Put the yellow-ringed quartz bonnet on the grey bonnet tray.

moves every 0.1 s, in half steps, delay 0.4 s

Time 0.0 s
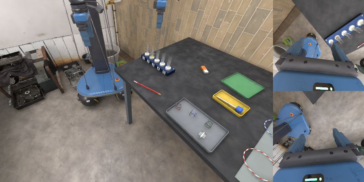C547 R437579406501600499509499400094e380528462 L534579460501600499478499403094e468534505

hold
B501499500
B505497500
B509495500
B514493500
B518490500
B523488500
B526486500
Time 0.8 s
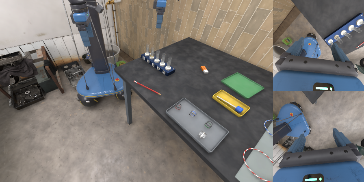C547 R437579404501600499509499400094e379528460 L533579459501600498478498403094e467534503

B529484500
B532482500
B535481500
B536480500
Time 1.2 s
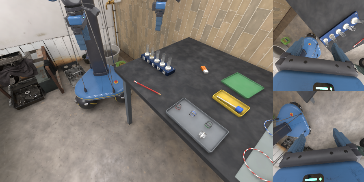C547 R434579393501600499509499400094e376528450 L530579448501600498478499403094e464534493

B538479500
B539479500
B539479500
B538479500
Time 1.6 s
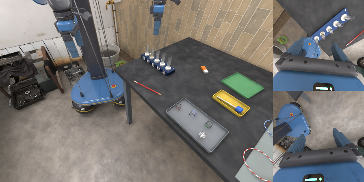C547 R429579377501600499509499400094e371528433 L525579431501600498478499403094e459534476

B537479501
B536480501
B534481500
B532483500
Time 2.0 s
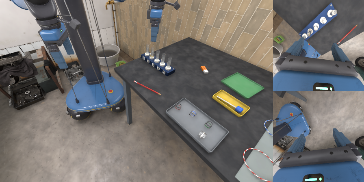C547 R424579358501600499509499400094e366528414 L520579412501600499478499403094e454534457

B529485500
B526486500
B521488500
B517490500
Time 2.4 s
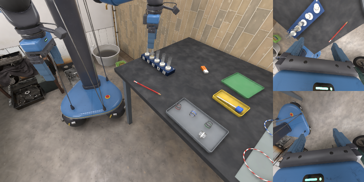C547 R419579341501600500509499400094e361528398 L515579396501600499478499403094e449534441

B513493500
B509495500
hold
hold
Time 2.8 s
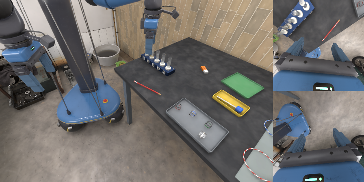C547 R416579330501600500509500400094e359528387 L512579385501600499478499403094e446534430

hold
hold
hold
hold
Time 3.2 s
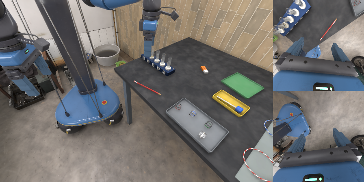C547 R415579328501600500509500400094e358528384 L512579382501600499478499403094e446534427

hold
R500504500 L500504500
R500516502e500516500 L500516502e500516500
R500530502e500534500 L500532502e500534500
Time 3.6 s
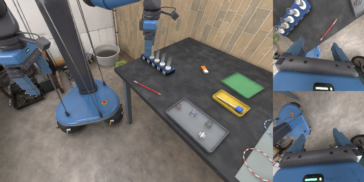C547 R415579328501600499509499400094e358528384 L512579383501600498478499403094e446534427

R500544500e500544500 L500544500e500542500
R500552498e500542500 L500552498e498542500
R500548498e500542500 L500548498e500542500
R500542500e500542500 L500542500e500542500
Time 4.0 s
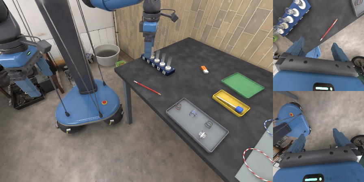C547 R415583328501600499509499400094e358532385 L512583383501600499478499403094e446537427

R500540502e500542500 L500540502e500542500
R500538502e500542500 L500538502e500542500
R500540500e500542500 L500538500e500542500
R500542500e500542500 L500542500e500542500
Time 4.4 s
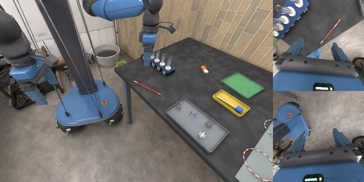C547 R415594328501600499509499400094e358541384 L512594383501600499478499403094e446547428

R500540500e500542500 L500540500e500542500
R500530500e500542500 L500530500e502542498
R500514500e500528500 L500514500e502528498
hold
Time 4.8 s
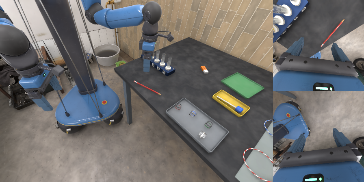C547 R415603328501600499509499400094e358551385 L512603383501600498478499403094e445556428

L500500500
hold
hold
L498500502500498500460
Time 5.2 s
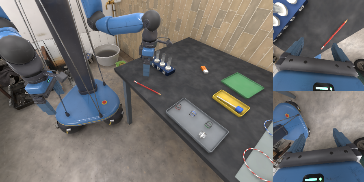C547 R415607328501600499509499400094e358557384 L512607383501600499478499403094e446562427

L498498514502492494460
L496496526502484488460
L494494536504478482460
L494492542504472480462
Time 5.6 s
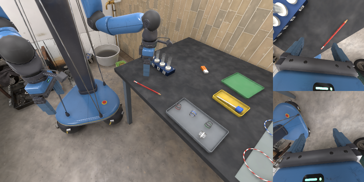C547 R415607328501600499509499400094e358556384 L512607383501600498478499402094e446562428

L494492544504472478500
L494492546506472478500
L494492544506472480500
L498494532504480486500
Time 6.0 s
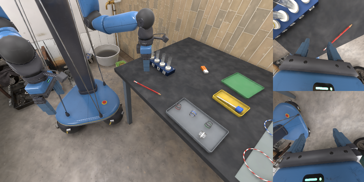C547 R415607328501600499509499400094e358556384 L511606390513599502494503400050e438562433

L500498514502490492500
hold
hold
B499499500
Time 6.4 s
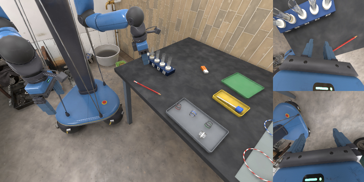C547 R415607328501600499509499400094e358556384 L510604399526596509514506401036e430561438

B495494500
B489484500
B483474500
B479469499
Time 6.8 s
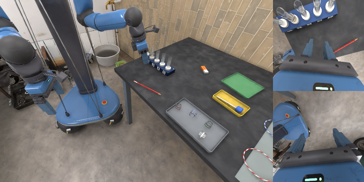C547 R415607328501600499509499400094e358556384 L510604399527596510516506401036e429561439

R492498502 B480471499
B485478500
B492489500
hold
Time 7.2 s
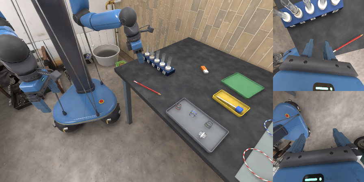C547 R404607332501600500509499400094e347556389 L499604403527596510516506401036e418561443

hold
hold
L496498502
L492496504500500500500
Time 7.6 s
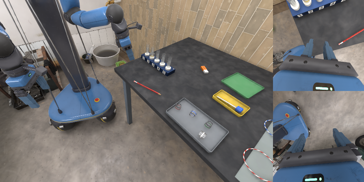C547 R396607335501600499509499400094e339556392 L491604407527596510515506401036e411561446

L496498502
hold
hold
hold
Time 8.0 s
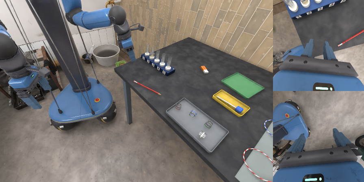C547 R397607335501600499509499400094e340556392 L492604406527596510515506401036e411561446

L510496508500492496500
L520492518502484490500
L532490524504480486500
L540490528504474482500
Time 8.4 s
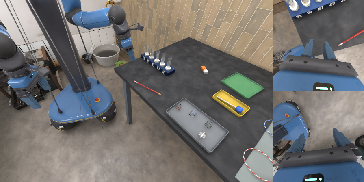C547 R397607335501600499509499400094e340556392 L492604406527596510515506401036e411561446

L542490530504472482500
L542492530504472482500
L542492532504472482500
L538494532504472482500
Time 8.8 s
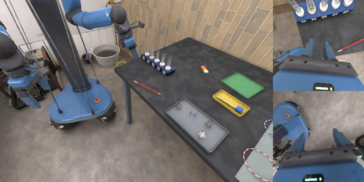C547 R397607335501600499509499400094e340556392 L498603411534593517531506405036e412561445

L534496526502476484500
L528498522502482486500
L520498516502488492500
L510500508
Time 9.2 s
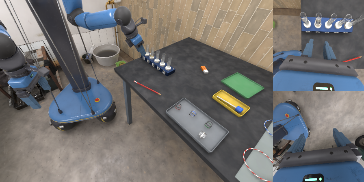C547 R397607335501600499509499400094e340556392 L507601418541587527551503414036e415562442

L504500504
hold
L500500500500500498500
hold
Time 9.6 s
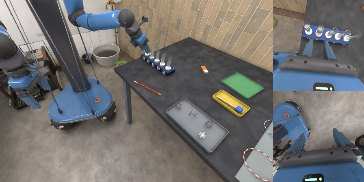C547 R397607335501600499509499400094e340556392 L512601421543584532559500419036e417562441

hold
L506506504
L514514510
L524524518
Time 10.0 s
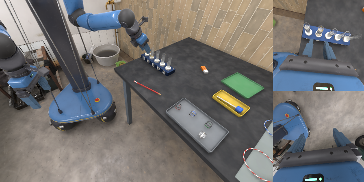C547 R397607335501600499509499400094e340556392 L512601422544584532559500419036e417562441

L530530522
L530534524
L528532522
L524524518
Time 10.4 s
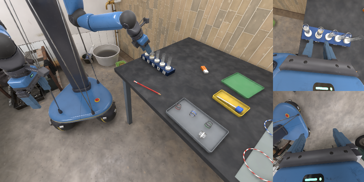C547 R397607335501600499509499400094e340556392 L515604424544584532559500419036e418562440

L518518514
L514514510
L510508506
L504504504
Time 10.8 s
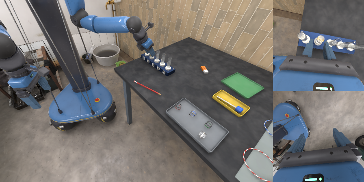C547 R397607335501600499509499400094e340556392 L522611428544584532559500419036e421562439

hold
hold
L500498500500500500497
hold
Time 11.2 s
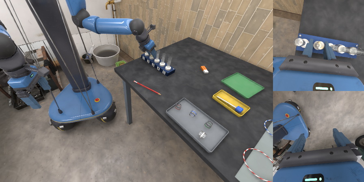C547 R397607335501600499509499400094e340556392 L524613430544584532559499419036e422562438

hold
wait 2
L500500500500500500497
hold
L500500500500500500497
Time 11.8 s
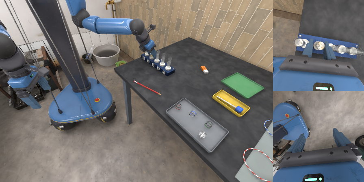C547 R397607335501600499509499400094e340556392 L524613430544584532559500419033e422562438

hold
L500500500500500500497
hold
L500498500500500500497
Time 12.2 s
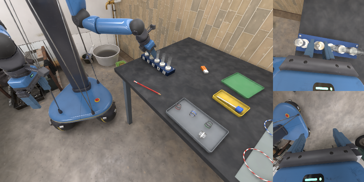C547 R397607335501600499509499400094e340556392 L524613430544584532559500419027e423562438

hold
hold
hold
hold
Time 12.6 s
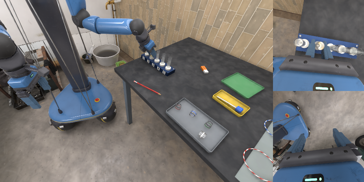C547 R397607335501600499509499400094e340556392 L524613430544584532559500419025e423562438

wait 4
L500486500
L498474500
L500460500
L498452500
L498446500
L500448500
L500452500
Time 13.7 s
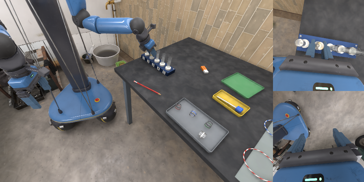C547 R398607335501600499509499400094e340556392 L524611430543584532559500420025e423562438

L500452496
L504458478502504500500
L510466456500510500500
L518476428500518500500
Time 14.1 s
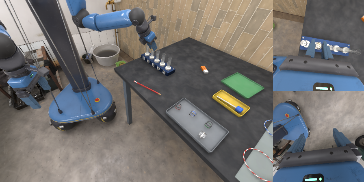C547 R397607335501600499509499400094e340556392 L524599430544584532559499419024e423562438

L522486408500522500500
L524494398500524502500
L524498394500524500500
L524500394500524500500
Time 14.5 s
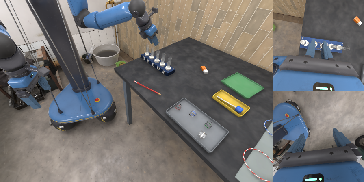C547 R397607335501600499509499400094e340556392 L525591423546584530555499416024e428562436

L524500392498526500500
L524502392498526500500
L522502392498526500500
L522502392498526500500
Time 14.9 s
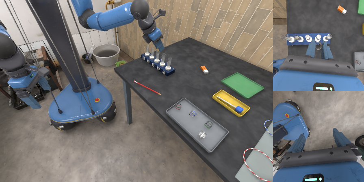C547 R397607335501600499509499400094e340556392 L530590401550584522539500408024e437560428

L524504392500526500500
L524504392500526500500
L522504394498526500500
L522504394498526500500
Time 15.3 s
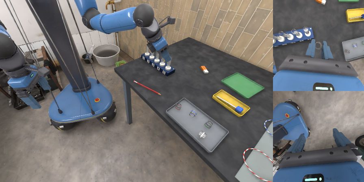C547 R397607335501600499509499400094e340556392 L536590377553584511520500402024e445557419

L524504392498526500500
L524504392498524500500
L522504396498524500500
L520504408498522500500
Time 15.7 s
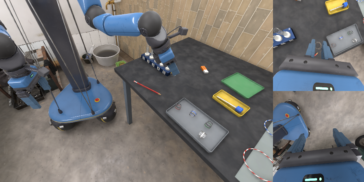C547 R397607335501600499509499400094e340556392 L541592353554584501501501400024e453551407

L516504422500520500500
L510506446500512500500
L506506470498506500500
L504506488
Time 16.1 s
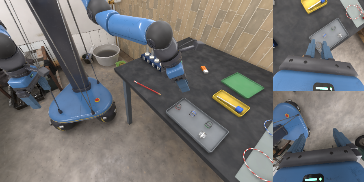C547 R397607335501600499509499400094e340556392 L546593330554584491483500401024e462540393

hold
hold
hold
hold
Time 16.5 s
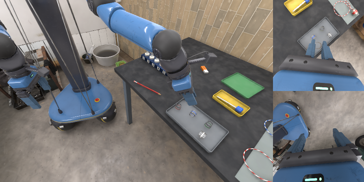C547 R397607335501600499509499400094e340556392 L548594319553584487475500403024e466533387

hold
hold
L500500502
hold
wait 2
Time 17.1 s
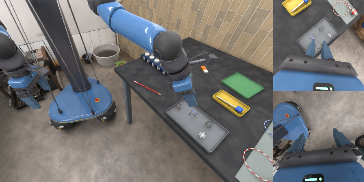C547 R397607335501600499509499400094e340556392 L548595319553584486475500403024e466533387

R500504500 L498504500
R500516500e500516500 L498516500e498518500
R500532500e500534500 L500532500e500534500
R500546500e500544500 L500546500e500542498
R500552500e498542502 L502550500e502540498
R500546500e500542500 L500546500e500540498
R500540500e500542500 L500540500e500540500
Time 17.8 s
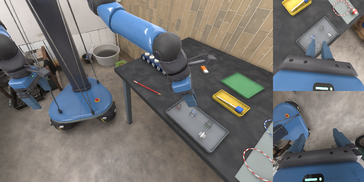C547 R397610335501600499509499400094e340560392 L548597319553584486475500403024e466537387

R500536500e500542500 L498536500e498542500
R498526502e500540500 L500526500e498544502
hold
hold
